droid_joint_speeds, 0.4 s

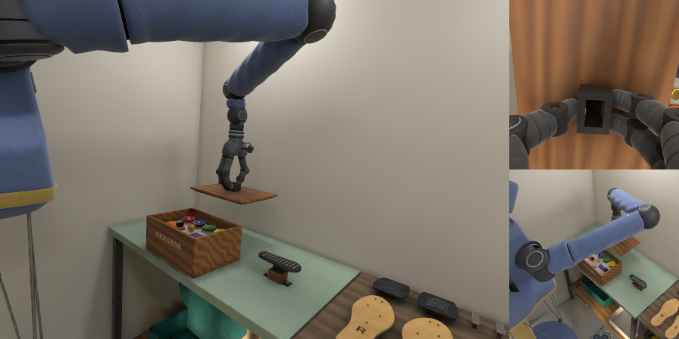R joints 108 31 -114 105 -72 10 -12, 757 -135 243, 1 0 -100, -100 10 -1, 30, tips 0 -27 176, 15 26 177, -15 26 178. Torso joints 781. Base. Camera -38 -796 421, 81 57 -11, 58 -81 7

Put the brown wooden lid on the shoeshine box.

[-0.06, 0.05, 0.01, 0.41, 0.05, -0.18, 0.34, 0.90, 0.000, 0.000, 0.000, 0.000, 0.000, 0.000, 0.000, 0.000, 0.000, 0.002, 0.000, 0.000, 0.000]
